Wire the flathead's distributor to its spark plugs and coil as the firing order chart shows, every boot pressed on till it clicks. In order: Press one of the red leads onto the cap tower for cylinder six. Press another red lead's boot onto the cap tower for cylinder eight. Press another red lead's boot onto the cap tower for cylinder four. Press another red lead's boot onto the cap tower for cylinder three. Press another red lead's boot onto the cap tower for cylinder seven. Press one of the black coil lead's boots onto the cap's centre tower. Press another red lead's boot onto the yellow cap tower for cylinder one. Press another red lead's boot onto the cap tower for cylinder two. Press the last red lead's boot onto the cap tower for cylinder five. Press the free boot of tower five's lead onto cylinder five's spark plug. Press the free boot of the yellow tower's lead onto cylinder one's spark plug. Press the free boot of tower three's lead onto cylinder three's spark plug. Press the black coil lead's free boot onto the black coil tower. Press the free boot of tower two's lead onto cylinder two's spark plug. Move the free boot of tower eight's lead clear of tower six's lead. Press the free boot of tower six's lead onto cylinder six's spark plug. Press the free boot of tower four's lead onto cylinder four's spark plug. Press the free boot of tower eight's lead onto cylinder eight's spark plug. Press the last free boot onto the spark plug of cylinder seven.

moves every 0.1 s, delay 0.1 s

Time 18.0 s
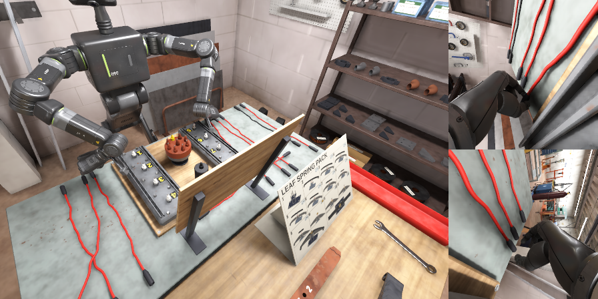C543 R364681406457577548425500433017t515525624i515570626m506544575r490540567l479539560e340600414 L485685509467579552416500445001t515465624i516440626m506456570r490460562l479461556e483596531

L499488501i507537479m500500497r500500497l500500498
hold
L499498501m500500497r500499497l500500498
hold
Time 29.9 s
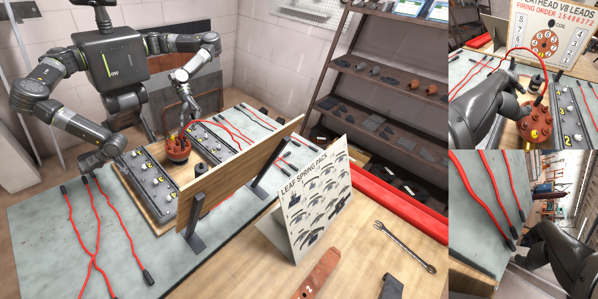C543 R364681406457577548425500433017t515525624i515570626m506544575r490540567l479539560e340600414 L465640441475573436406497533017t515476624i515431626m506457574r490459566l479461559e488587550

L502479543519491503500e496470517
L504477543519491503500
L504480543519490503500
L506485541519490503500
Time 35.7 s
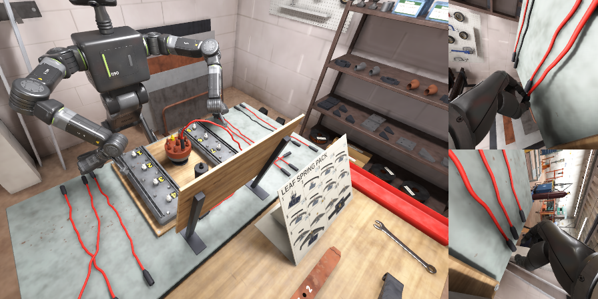C543 R364681406457577548425500433017t515525624i515570626m506544575r490540567l479539560e340600414 L497683516462578549422500438002t515466623i516442624m507455563r490458556l478458551e487600541

hold
hold
hold
hold
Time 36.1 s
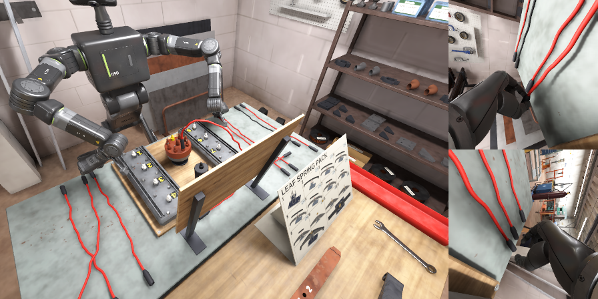C543 R364681406457577548425500433017t515525624i515570626m506544575r490540567l479539560e340600414 L497682516462578549422500438002t515466623i516442624m507455563r490458556l478458551e487600541

L497492501497500503500
L494485501494500506500e503486513
L491475502490499509500
L488469503488499512500
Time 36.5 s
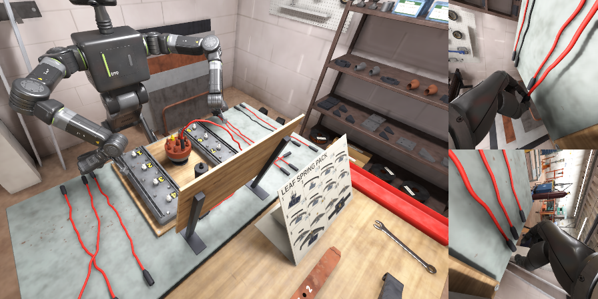C543 R364681406457577548425500433017t515525624i515570626m506544575r490540567l479539560e340599414 L495677516456579543422490438002t515466623i516442624m507455563r490458556l478458551e488595547

L486466503486499515500
L486465502486499515500
L486465502486498515500
L486466503486498515500
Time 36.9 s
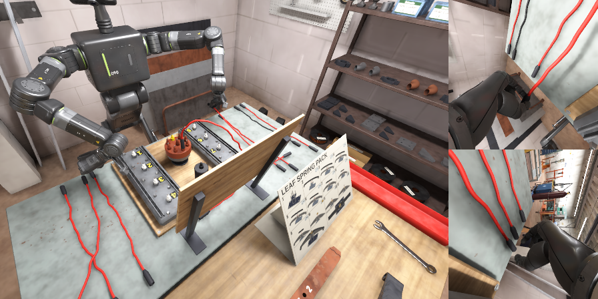C543 R364681406457577548425500433017t515525624i515570626m506544575r490540567l479539560e340599414 L489663516439575526428462442002t515466623i516442624m507455563r490458556l478458551e490589562

L486466503486499516500
L486466502486499516500
L485466502486499515500
L485466502486499515500
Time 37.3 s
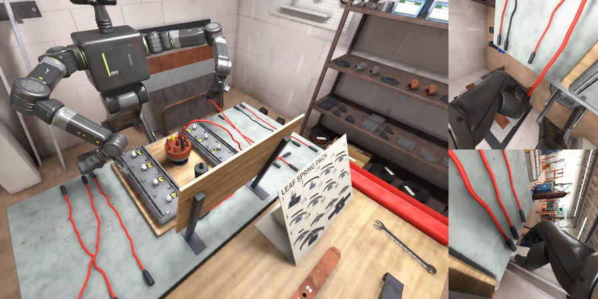C543 R364681406457577548425500433017t515525624i515570626m506544575r490540567l479539560e340599414 L483648516423563510440436451002t516466623i516442624m507455563r490458556l478458551e490588576

L485466502487499515500
L485466502487498515500e496499520
L485467501486498515500e495498521
L485467501486499515500
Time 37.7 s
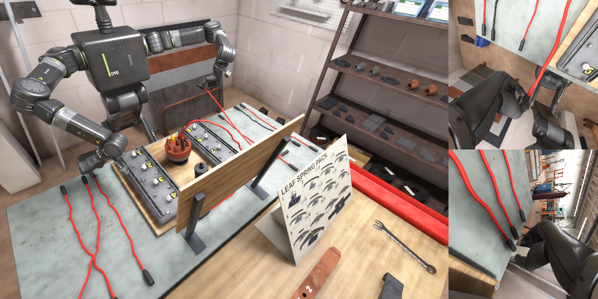C543 R364681406457577548425500433017t515525624i515570626m506544575r490540567l479539560e340600414 L476634516412547497457417465002t516466623i516442624m507455563r490458556l478458551e488588585

L485466502486499515500
L485467502486499515500
L484467501486499516500
L484467500485499515500
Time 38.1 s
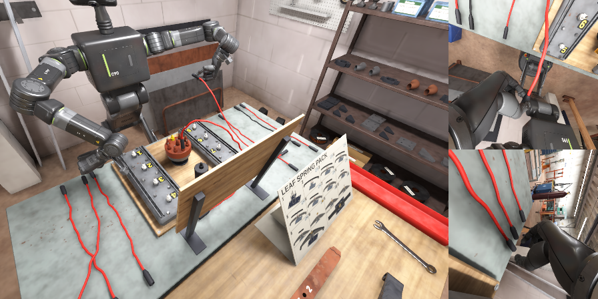C543 R364681406457577548425500433017t515525624i515570626m506544575r490540567l479539560e340600414 L470620516404525489477404483002t516466623i516441624m507455563r490458556l478458551e486590592

L483468498484498514500
L483469494484497511500
L483475485483496505500
L485483476483495498500
